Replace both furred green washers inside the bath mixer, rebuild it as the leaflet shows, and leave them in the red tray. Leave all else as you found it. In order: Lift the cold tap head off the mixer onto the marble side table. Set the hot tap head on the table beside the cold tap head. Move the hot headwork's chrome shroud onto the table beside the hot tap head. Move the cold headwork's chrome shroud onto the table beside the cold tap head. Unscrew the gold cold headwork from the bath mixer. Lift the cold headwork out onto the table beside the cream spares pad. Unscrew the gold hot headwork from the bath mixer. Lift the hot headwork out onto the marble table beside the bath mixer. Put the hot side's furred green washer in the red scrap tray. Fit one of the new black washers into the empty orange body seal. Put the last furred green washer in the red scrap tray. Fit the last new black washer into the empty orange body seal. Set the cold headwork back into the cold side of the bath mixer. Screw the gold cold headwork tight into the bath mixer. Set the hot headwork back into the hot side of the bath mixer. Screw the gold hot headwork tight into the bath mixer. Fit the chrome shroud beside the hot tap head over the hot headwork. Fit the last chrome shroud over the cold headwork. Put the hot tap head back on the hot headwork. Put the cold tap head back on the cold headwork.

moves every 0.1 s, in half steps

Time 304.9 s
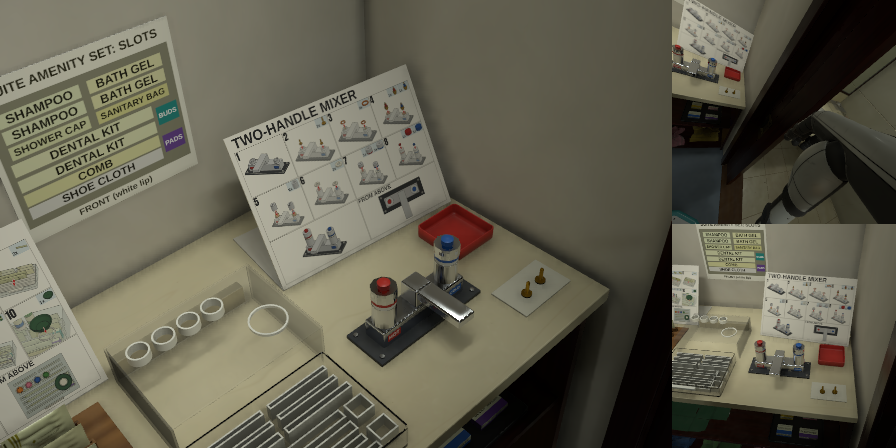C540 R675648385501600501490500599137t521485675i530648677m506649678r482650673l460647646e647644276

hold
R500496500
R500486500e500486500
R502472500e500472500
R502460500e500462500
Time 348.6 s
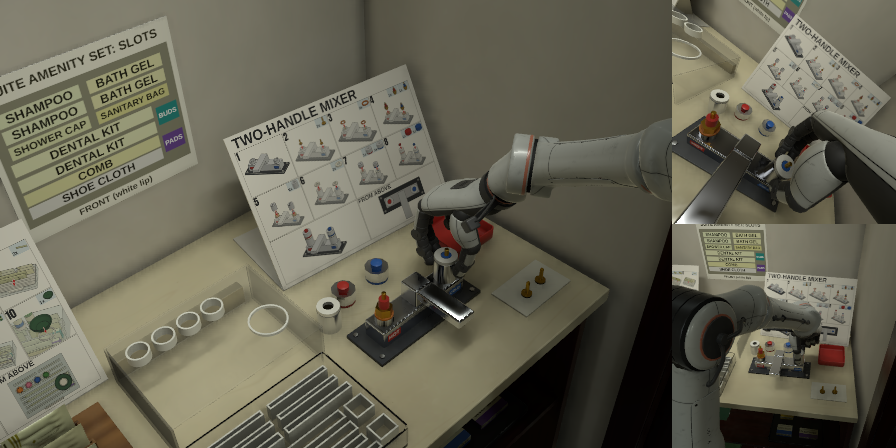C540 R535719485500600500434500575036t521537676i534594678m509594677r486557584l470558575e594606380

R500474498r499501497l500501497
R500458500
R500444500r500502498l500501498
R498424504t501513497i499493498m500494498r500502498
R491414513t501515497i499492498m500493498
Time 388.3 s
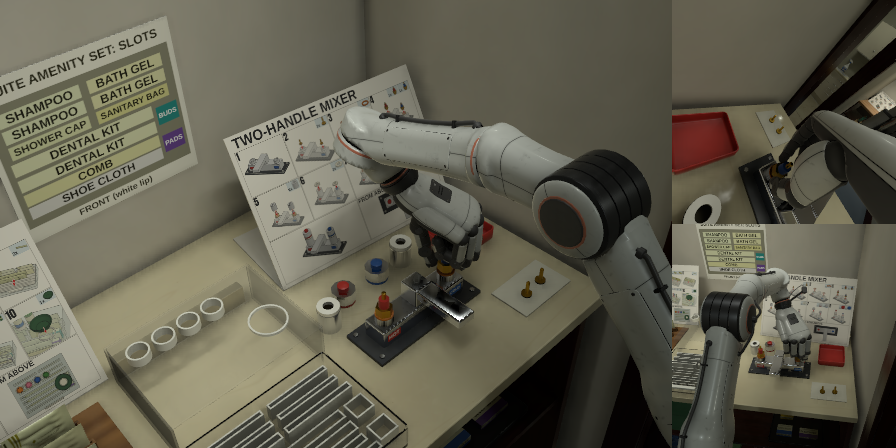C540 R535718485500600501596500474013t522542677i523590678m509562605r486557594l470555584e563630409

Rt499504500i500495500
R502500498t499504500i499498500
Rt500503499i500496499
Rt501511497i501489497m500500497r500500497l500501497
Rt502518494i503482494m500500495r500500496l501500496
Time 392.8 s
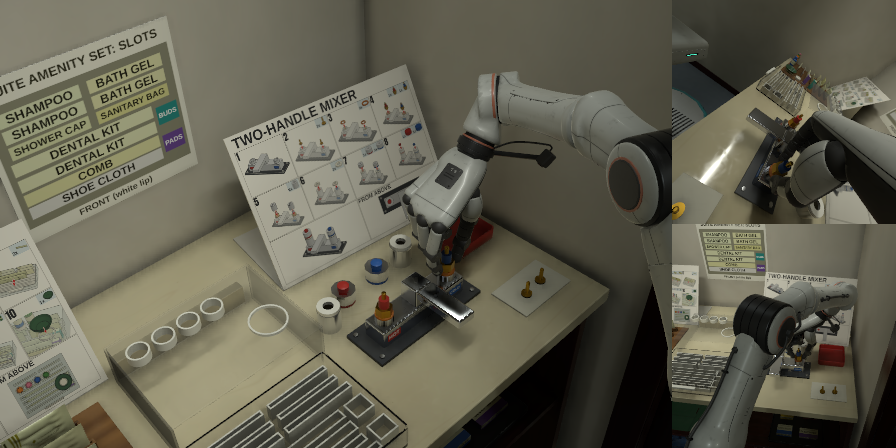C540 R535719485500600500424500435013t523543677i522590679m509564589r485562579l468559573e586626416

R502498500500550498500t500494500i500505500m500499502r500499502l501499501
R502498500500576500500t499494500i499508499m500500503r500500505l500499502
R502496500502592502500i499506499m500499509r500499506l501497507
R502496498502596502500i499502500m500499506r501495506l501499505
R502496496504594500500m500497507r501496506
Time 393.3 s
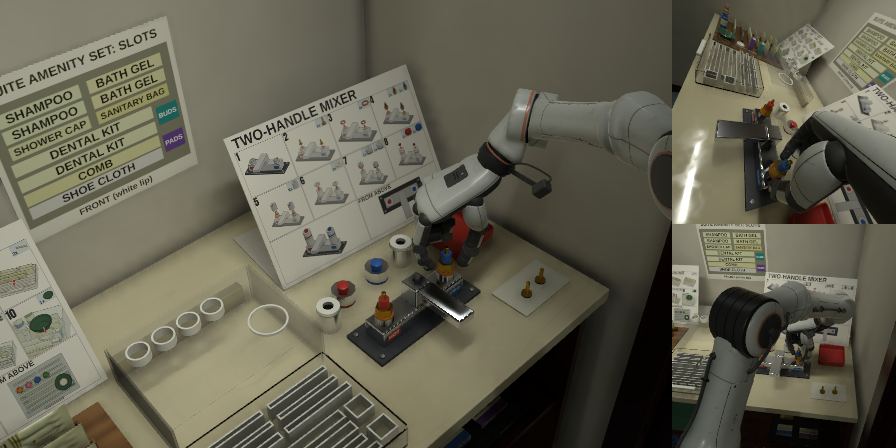C540 R536719486501600498400501498022t522537676i521598678m509562597r486559586l469556579e592614401

R502496498504588500500m500498506r500499506l501500502
R502494498504574502500l500500502
R502496498504562502500m500501503r500500503l500500502
R502498496504556498500m499501502r500500502l500500502
R502498496504548498500m499501502l500500502
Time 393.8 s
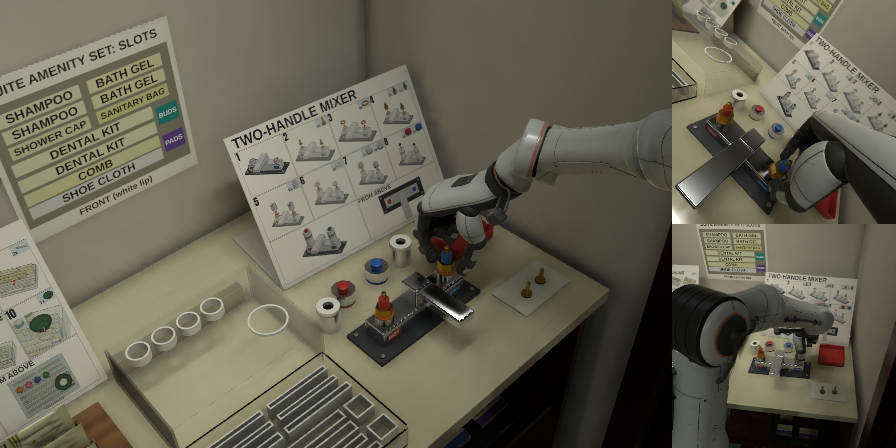C540 R536719486500600498421501561022t521536677i521597678m509560603r486557593l469557582e594607384

R500496498504540500500m500501502
R500496498504532500500l501499501
R500496498502530498500m500501501l501499501
R500498498502530498500l501499501
R500498500502530498500
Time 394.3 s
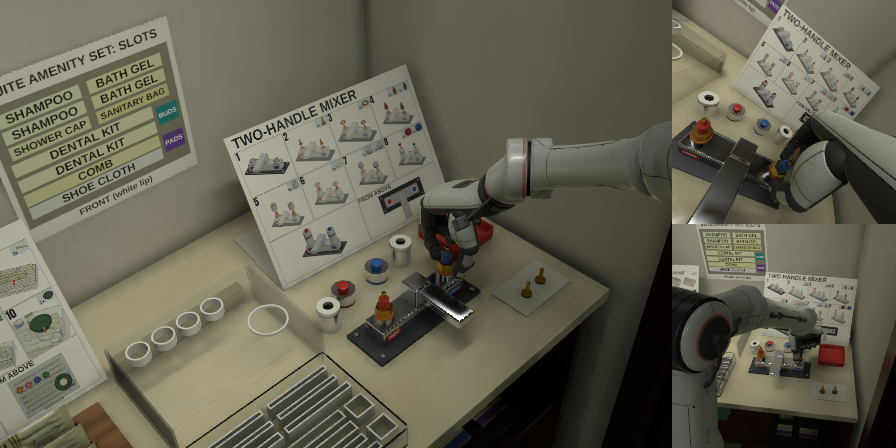C540 R536719486500600499445500583022t521536677i521597678m509561605r486557594l470556584e594605378

R500498498502530498500
R500498498502530498500
R500498498500530498500
R500498498500532500500
R502498500502532498500
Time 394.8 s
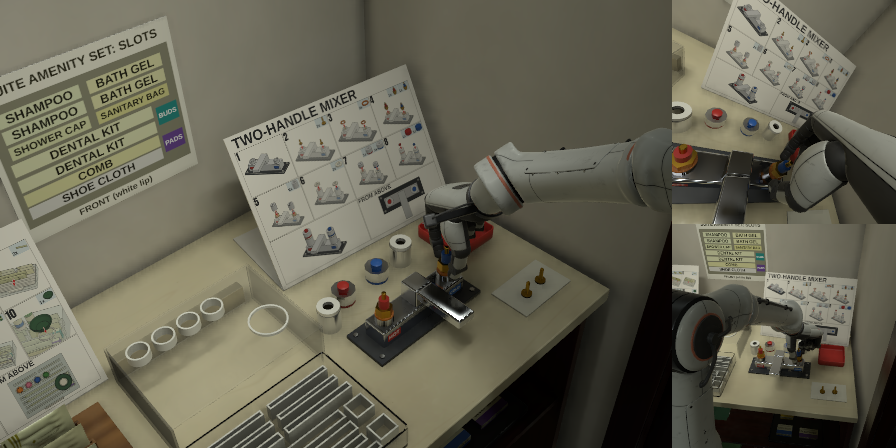C540 R536719485499600499474501597022t521536677i521597678m509561605r486557594l470556584e593605375

R502498500502530498500
R502498500500530498500
R500500500500532498500
R500500500500542498500
R502500498500562498500
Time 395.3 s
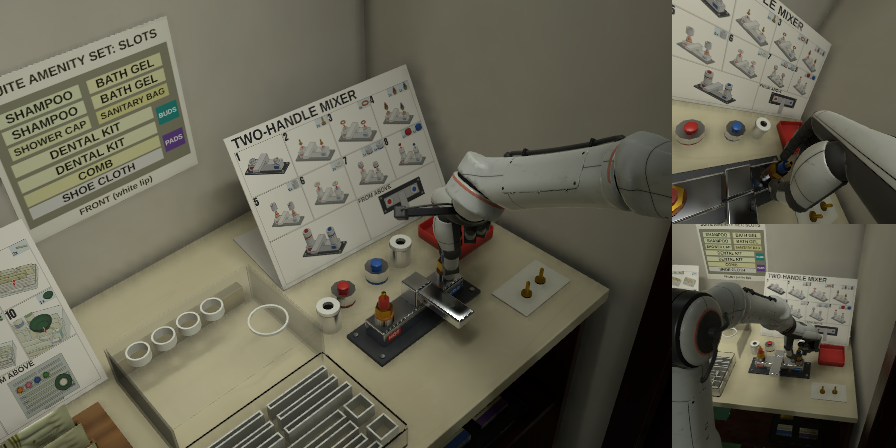C540 R536719485499600499504501600022t521536677i521597678m509561605r486557594l470556584e590606377

R502498500502578498500
R500498500502588496500
R500500498500592496500
R500500498498594496500
R500500498498598496500
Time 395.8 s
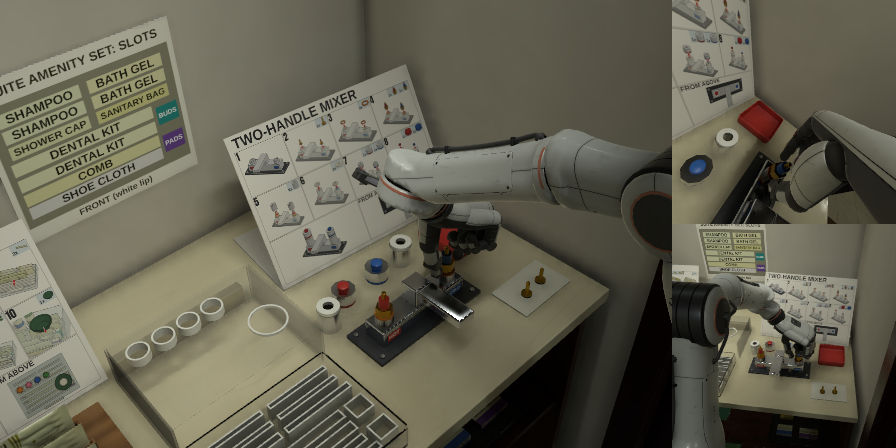C540 R536718486499600501576500565022t521536677i521597678m509561605r486557594l470556584e577612388

R500502498498600498500t500503500i500496500
R500504498498602498500t500504499i500494499r500500499
R500502498496598498500t500502500i500496500r500499500
R500502498496584500500t500503500i500495500r499500500
R502502498496562500500i500495500r500500501
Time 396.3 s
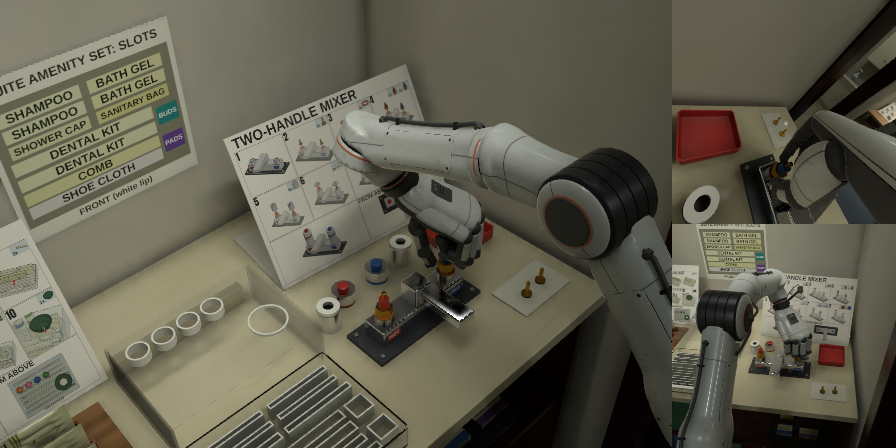C540 R535718486500600501598500481016t522540676i522592678m509561605r486557594l470555584e564628407

R502502498496530500500t500503500i501494500
Rt500503500i501494500
Rt500503500i500500499
Rt500501500i500496499r500500499
Rt500509498i501489497m500500497r500501497l500500498
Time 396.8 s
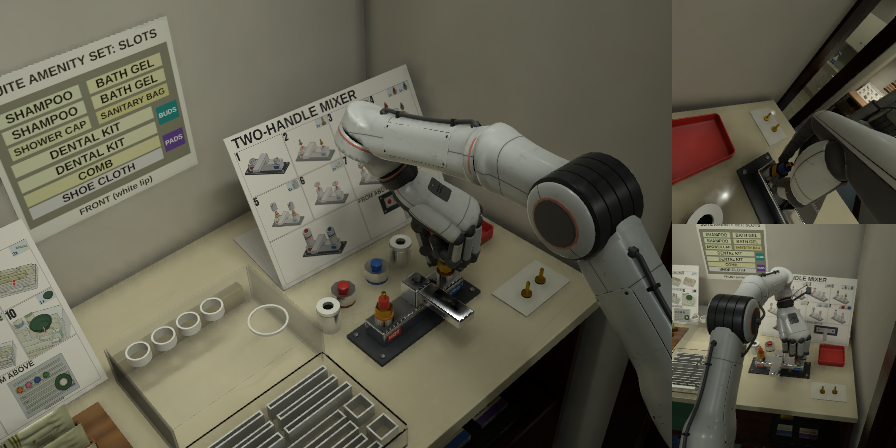C540 R536719485500600500595500469011t522543677i522588678m509562605r486557594l470555584e563631411

Rt501516496i503481495m500499495r500500496l501500496
R502498500500492500500t501519494i503479493m500500495r500500496l501501496
R502498500500472500500t501520494i503479493m500500495r500500496l501501496
R502498500500446502500m500500496r500500496l501501497
R502496500500420502500t503519494m500500496r500501496l501501497
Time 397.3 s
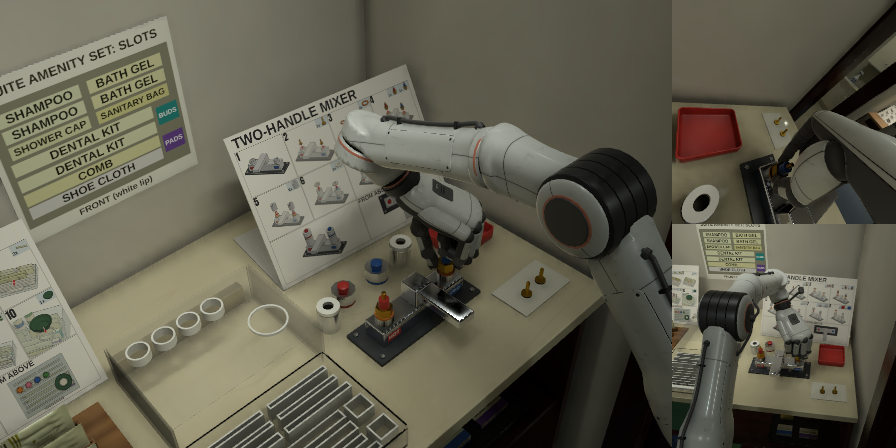C540 R536719486500600499600500497009t521543676i522585678m509562597r486557587l470557578e564627407

R502496500502404500500m500500496r500501496l500501497
R502498498502398500500t503520494m500500496r499501496l500501497
R502496498502400502500i503481494m500500496r499501496l500501497
R502496498502402502500m500500496r499501497l500501497
R502498498502402502500
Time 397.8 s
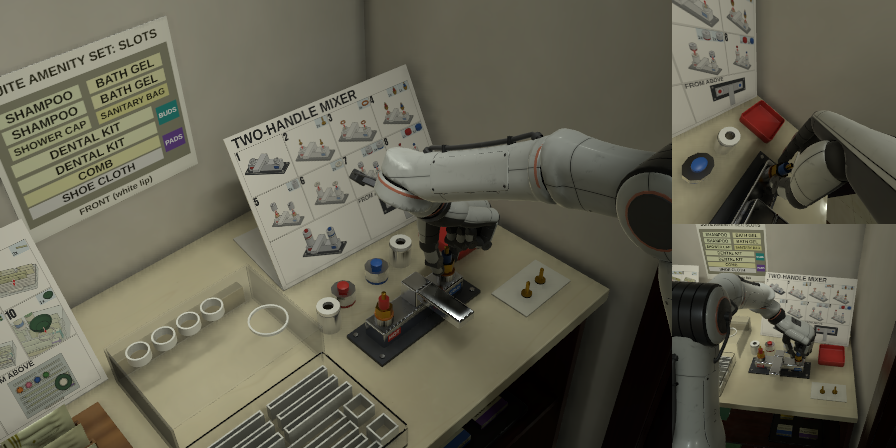C540 R535718486501600499561500579010t522543676i522585678m509562591r486559581l469559573e578611387

R502498498502404502500m500502498r500502498l500501499
R502498496500406504500
R504498496500418504500
R504498496502434504500
R504498498502462502500
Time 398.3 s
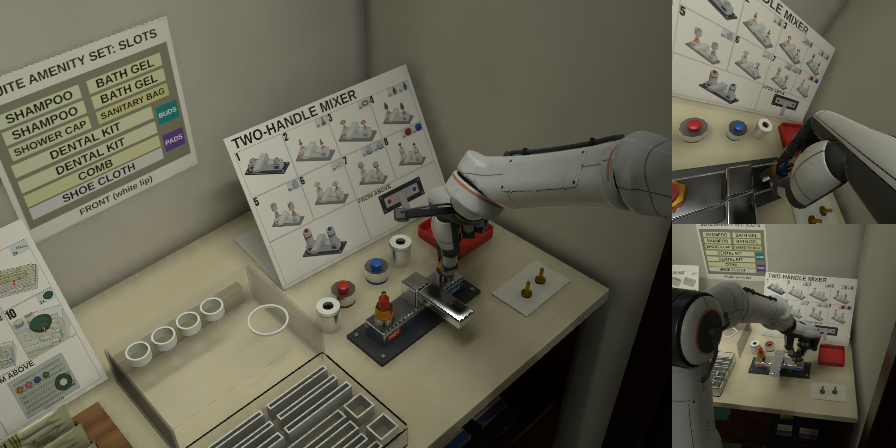C540 R535718486501600500491500600010t522543676i522585678m509564590r486560580l469560572e591606377

R504498498500486502500
hold
hold
R504498498500484500500
R502500500500468500500
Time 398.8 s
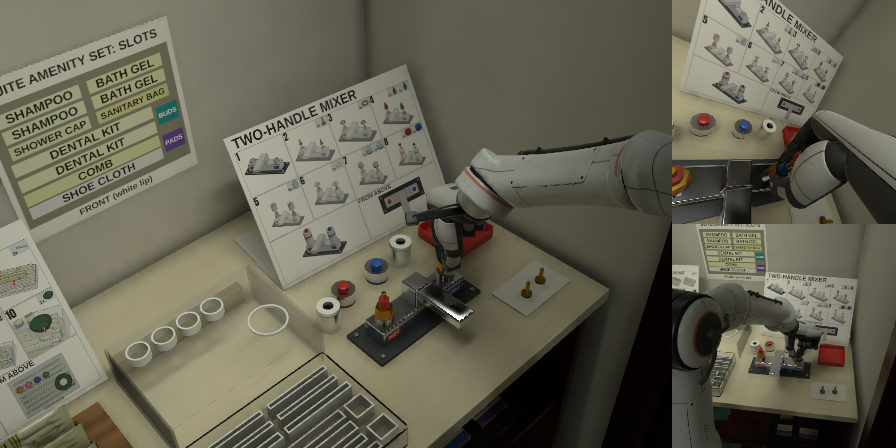C540 R535718486501600500476500597011t522543676i522585678m509564590r486560580l469560572e593605376

R502500500498464502500
R504498500498468502500
R504498500500470500500
R504500500500468500500
R504500500498468502500
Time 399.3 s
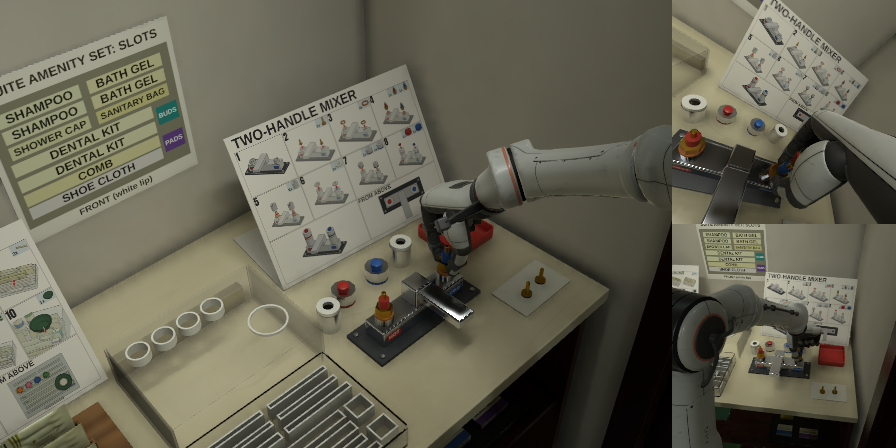C540 R535718486501600500451500587010t522543676i522585678m509564590r486560580l469560572e594605377

R502500500498468502500
R502500500500466502500
R504498500500466502500
R502500500498464502500
R502500500498464502500
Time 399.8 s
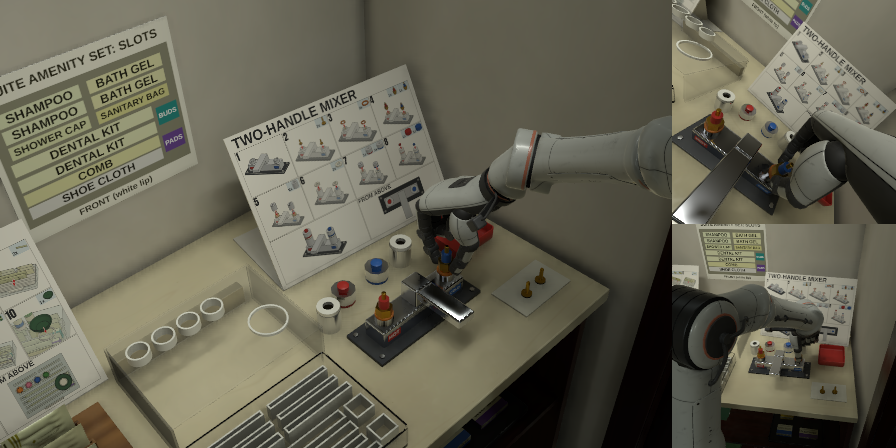C540 R535718486501600500426500567010t522543676i522585678m509564590r486560580l469560572e594606381

R502498500500460502500
R502498500500458502500
R502496500498472502500
R502492502
hold
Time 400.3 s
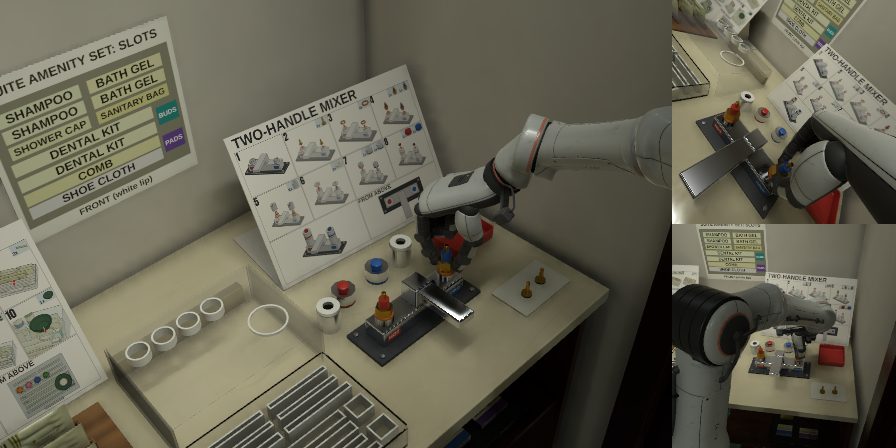C540 R535718486500600500412500547010t521543676i522585678m509564590r486560580l469560572e594608386

R502494500
hold
hold
hold
hold
hold
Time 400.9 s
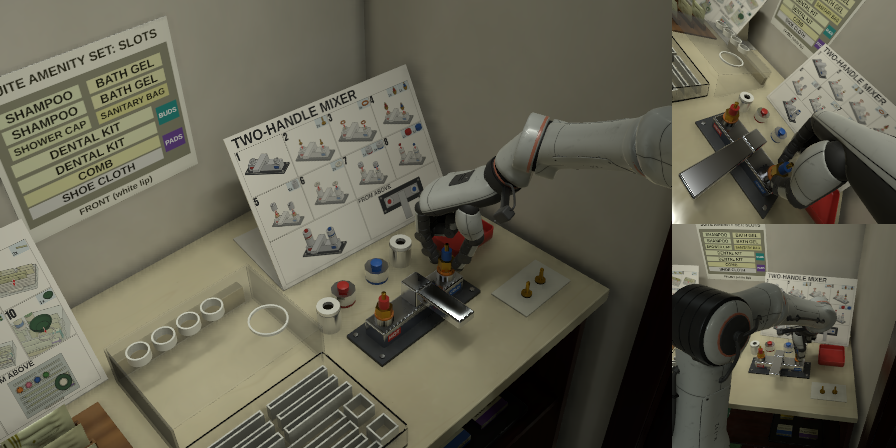C540 R535718486500600500412500547010t521543676i522585678m509564590r486560580l469560572e594608386

hold
hold
R500482498
R502468498
R508456493500504500500
R517454483500508500500
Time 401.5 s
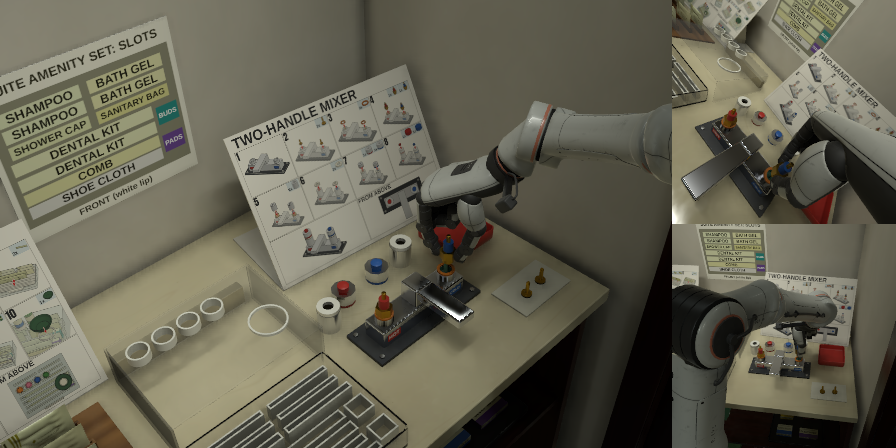C540 R536711485500600500413500549010t521543676i522585678m509564590r486560580l469560572e595607383

R539468461500518500500
R560490441500528498500
R569506431500534498500
R567518433500532498500
R552538446498524498500
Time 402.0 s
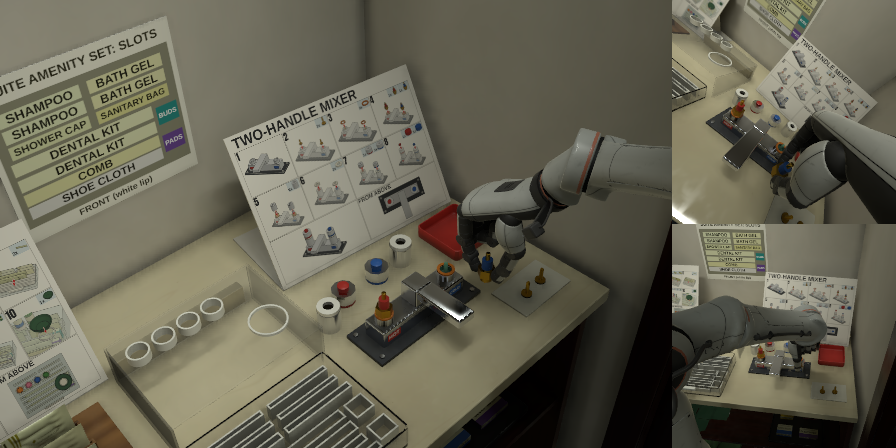C540 R551711469499600501429499570010t521543676i522585678m509564590r486560580l469560572e602603361

R537558463498518498500
R521570480498510498500
R509572491500504498500t504520494m500500499r499501499
R504566496
R502552498
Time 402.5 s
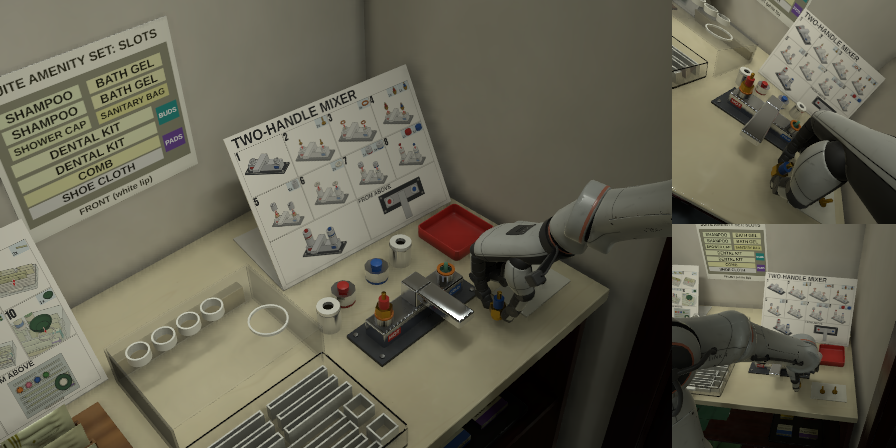C540 R555729466500600500434500575010t521543676i522585678m510564589r485561579l469560572e601603363

R502528500
R502510498
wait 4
R500498500
hold
hold
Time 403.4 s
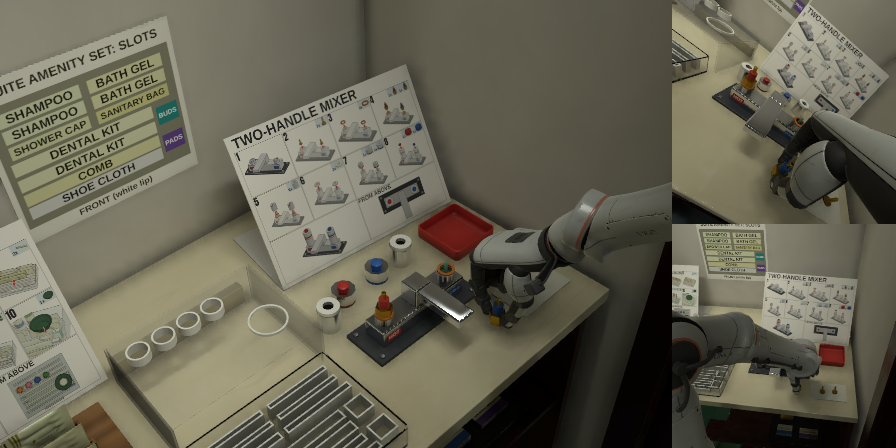C540 R555731466500600500434500575010t521543676i522585678m510564589r485561579l469560572e601603366

R500500500
hold
hold
R500500500
R500504500
R500508500
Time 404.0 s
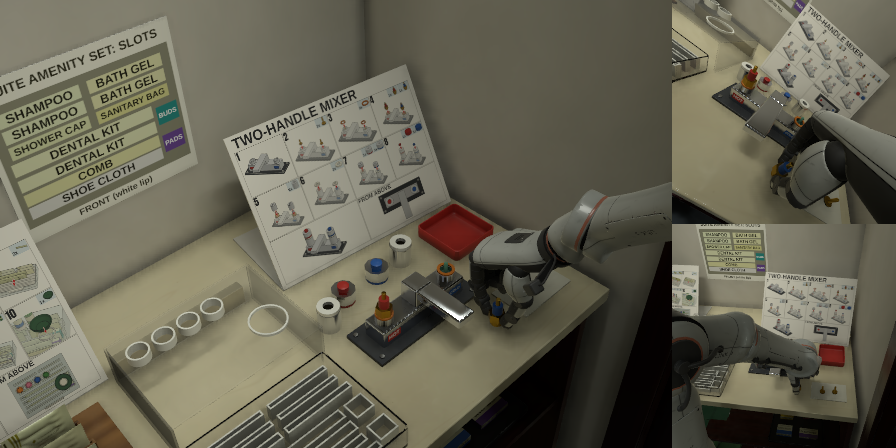C540 R555732466500600500433500575010t521543676i522585678m510564589r485561579l469560572e600603367

R502510498
R502510498
R500510500
R500498500
hold
